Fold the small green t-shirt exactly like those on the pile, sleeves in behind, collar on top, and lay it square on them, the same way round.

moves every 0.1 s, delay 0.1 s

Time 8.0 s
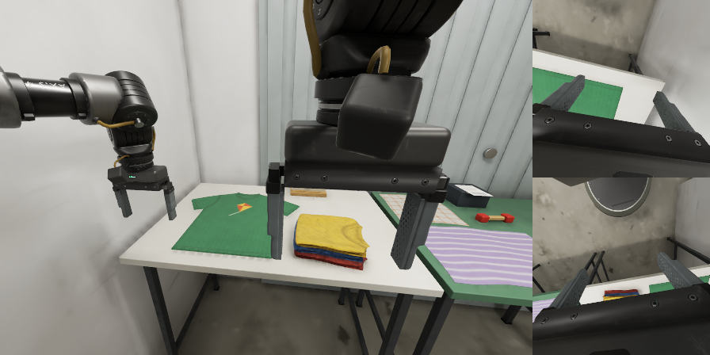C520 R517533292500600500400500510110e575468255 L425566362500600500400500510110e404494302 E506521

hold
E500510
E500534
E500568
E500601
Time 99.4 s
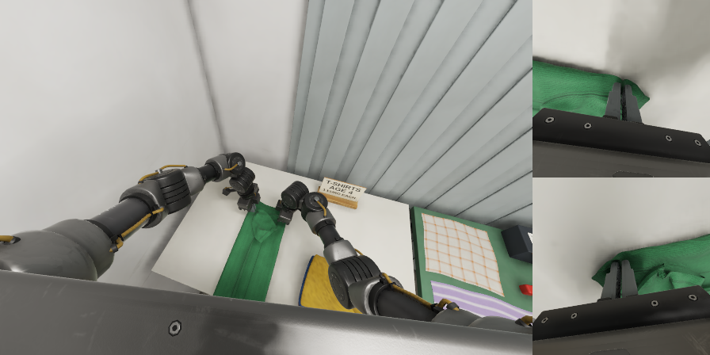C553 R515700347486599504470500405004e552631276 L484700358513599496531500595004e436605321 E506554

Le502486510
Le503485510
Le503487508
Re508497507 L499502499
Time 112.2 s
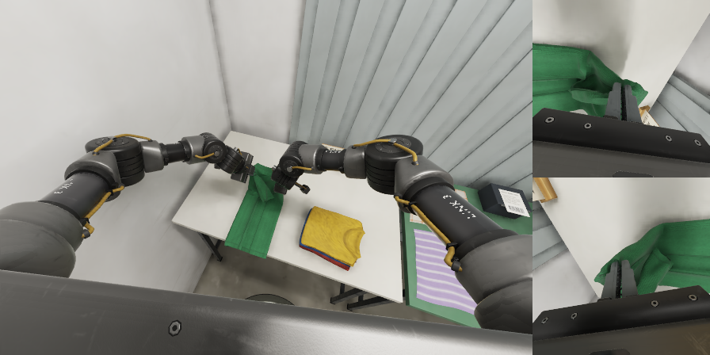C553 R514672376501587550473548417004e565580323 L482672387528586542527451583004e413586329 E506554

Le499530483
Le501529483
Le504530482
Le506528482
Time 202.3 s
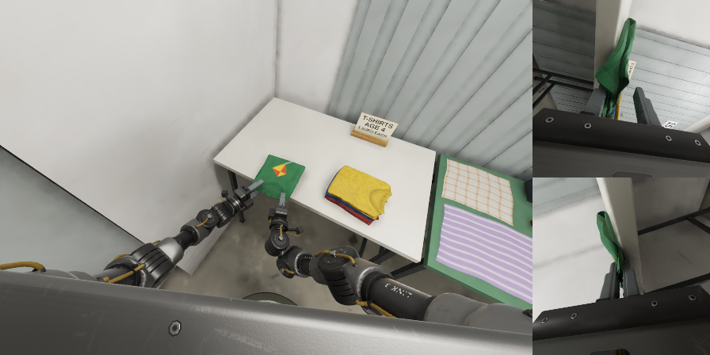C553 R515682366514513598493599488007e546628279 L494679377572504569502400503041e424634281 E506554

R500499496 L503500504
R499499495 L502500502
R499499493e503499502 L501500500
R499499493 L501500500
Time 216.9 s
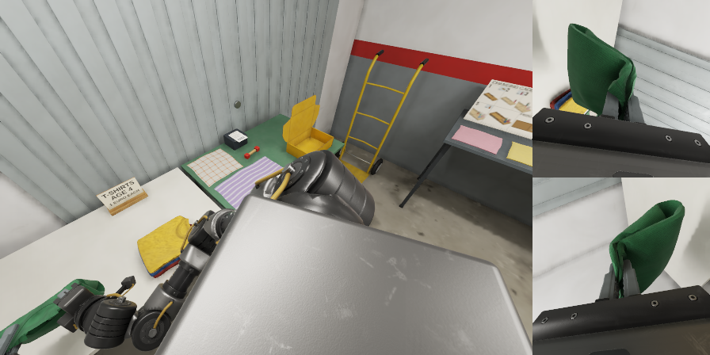C544 R370645294411531533524594477008e465622324 L353645277454533582475406523009e424632170 E432546

E625515
E645518
E655519
E653519
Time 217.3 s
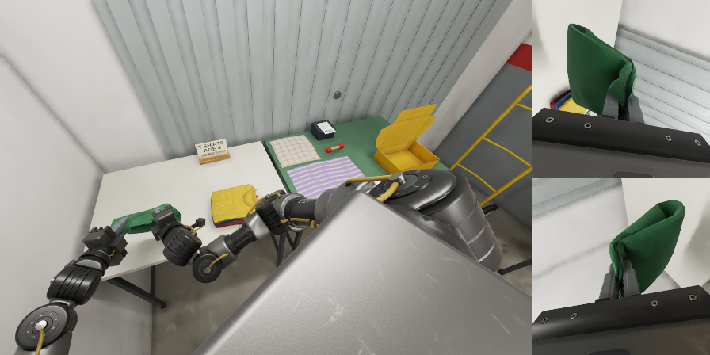C548 R417644351439531573510594468008e515621330 L394644344500533595490406532009e404630216 E461549

E641517
E618514
E587510
E551506
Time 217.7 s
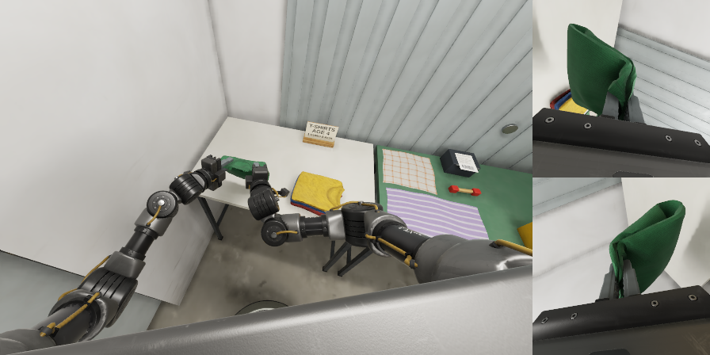C552 R495642378489531594490594468008e565620307 L472643386552533579510406533009e410629273 E495553

hold
hold
hold
hold
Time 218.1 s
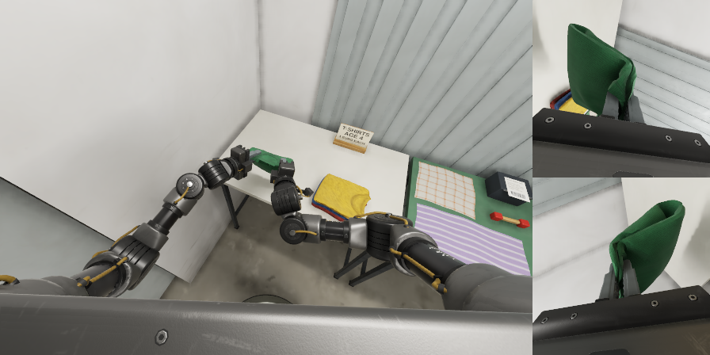C553 R513642378501531595486594469008e574620299 L491642388562533572514406531009e415629284 E502554

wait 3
B499500503
B496500509
B493500515
B491500521
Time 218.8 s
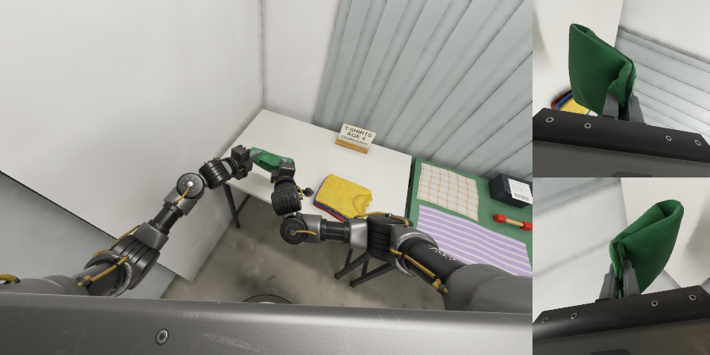C553 R513642378501531595486594469008e574620298 L491643388562533572514406531009e416629285 E502554

B489500527
R499499499 L499499499 B486500534
B483499539
B481499544
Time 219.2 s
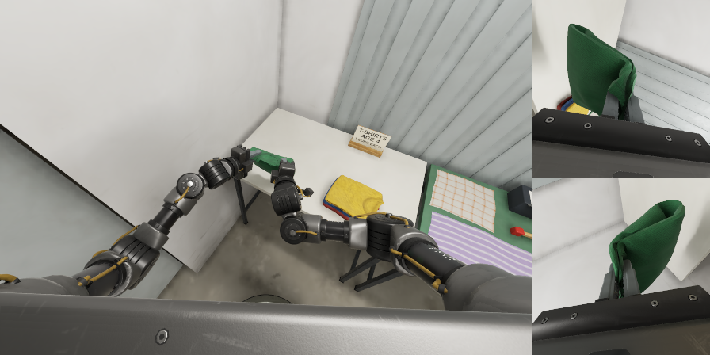C553 R513642378501531595486594469008e575620298 L491642388562533572514406531009e416629286 E502554

R498499499 L498499499 B479499548
L499499499 B477499553
B474499559
B472498563
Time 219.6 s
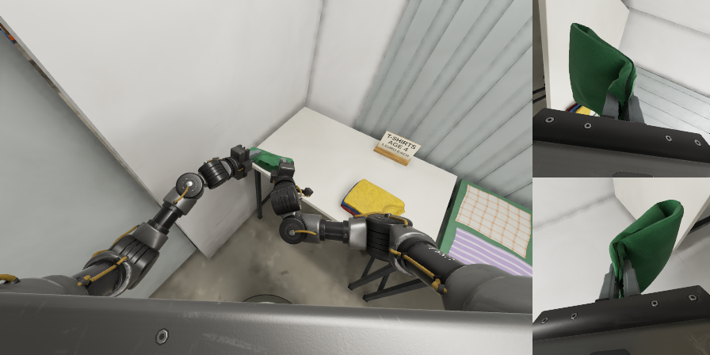C553 R513642378501531595486594469008e575620298 L491642388562533572514406531009e417629287 E502554

B471498568
L499499499 B469498571
B467498574
B466498577
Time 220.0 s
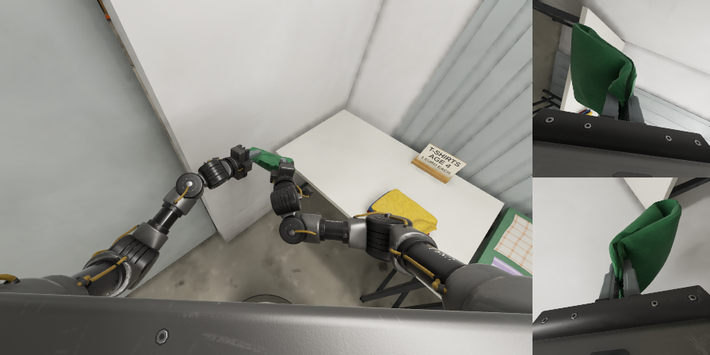C553 R513642378501531595486594469008e576620298 L491642388562533572514406531009e417629288 E502554

R500499499 B465497581
L500500499 B464497583
B463497585
B462497585
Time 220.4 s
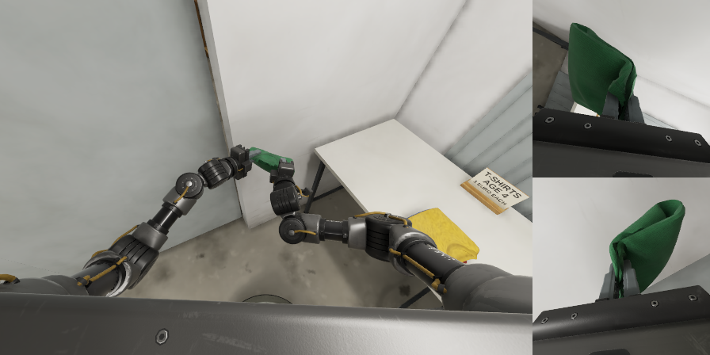C553 R513642378501531595486594469008e576620298 L491642388562533572514406531009e417629289 E502554

B462497588
B462497587
B461496589
B461496590
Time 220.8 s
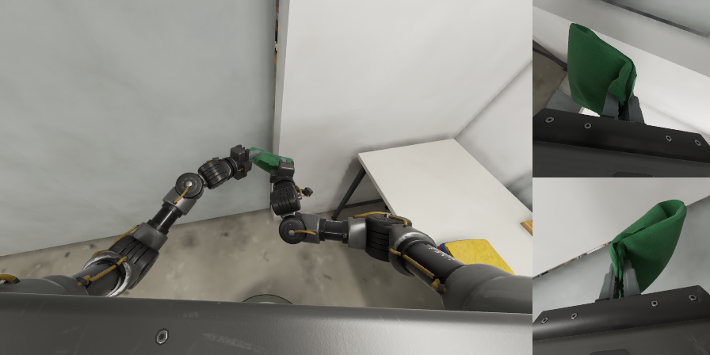C553 R513642378501531595486594469008e576620298 L491642388562533572514406531009e417629289 E502554

B462496587
L500499499 B462496585
B462496584
B463497583
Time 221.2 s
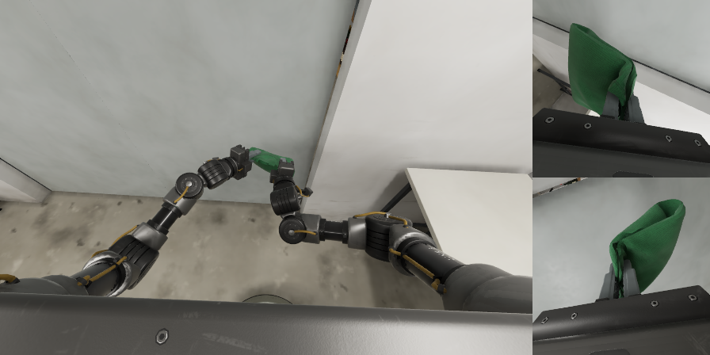C553 R513642378501531595486594469008e576620298 L491642388562533572514406531009e418629289 E502554

B464497580
B466497579
B467497577
B468497573
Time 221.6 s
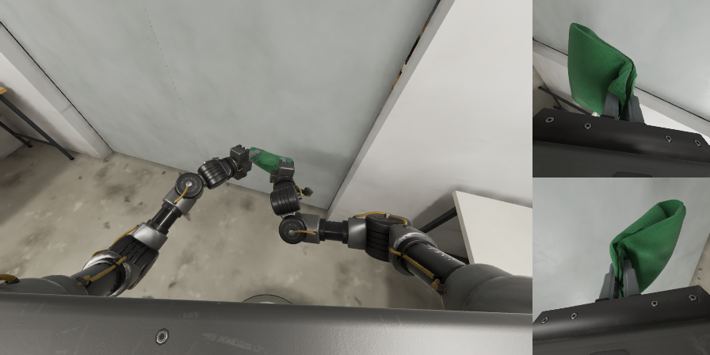C553 R513642378501531595486594469008e576620299 L491642388562533572514406531009e417629289 E502554

B469497570
L501499499 B471497565
B473497560
B474498557
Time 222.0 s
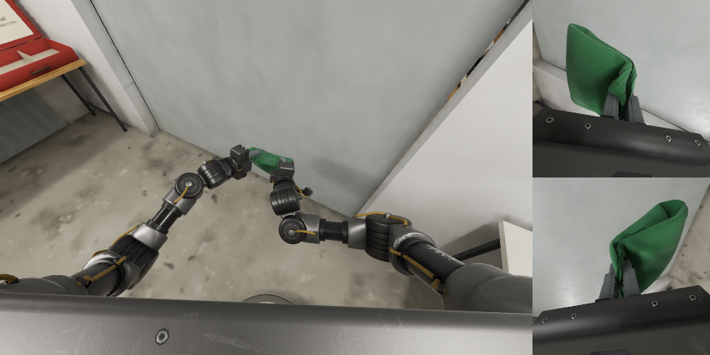C553 R513642378501531595486594469008e575620299 L491642388562533572514406531009e417629288 E502554

R501500500 L502500500 B477498551
R502501500 B479498547
B482498542
B484498536
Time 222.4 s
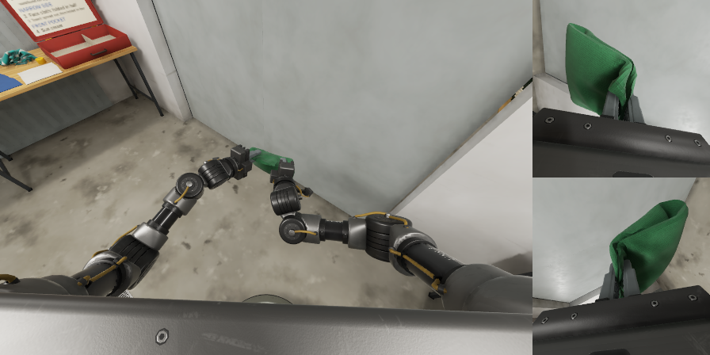C553 R513642378501531595486594469008e575620299 L491642388562533572514406531009e416629287 E502554

B486498531
R501500501 L501500501 B488499526
B491499520
B494499515
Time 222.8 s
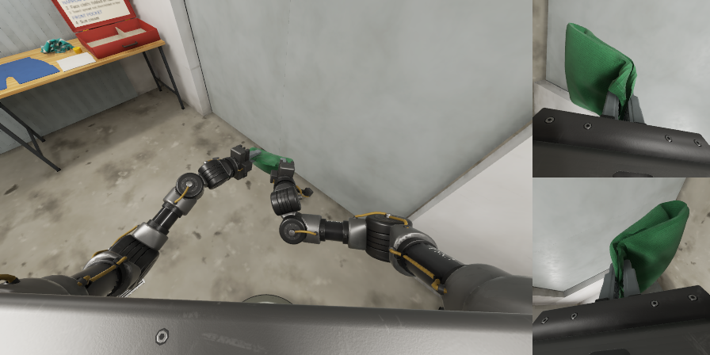C553 R513642378501531595486594469008e574620299 L491642388562533572514406531009e416629286 E502554

R502500500 L502501501 B496499511
hold
B494499502
B486499502
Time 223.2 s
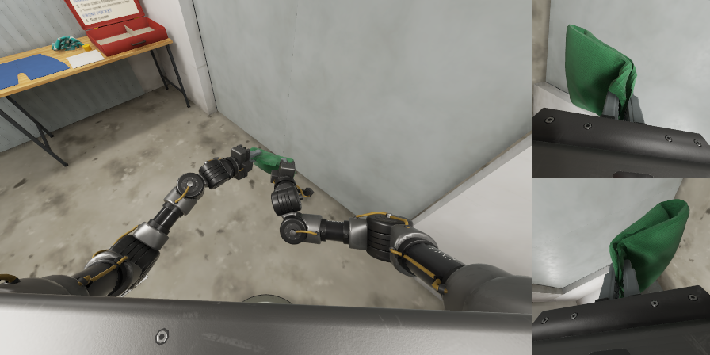C553 R514642378501531595486594469008e574620299 L491642388562533572514406531009e416629285 E502554

B475499499
R499497496500500500500 B466499493
B457500490
B449500488
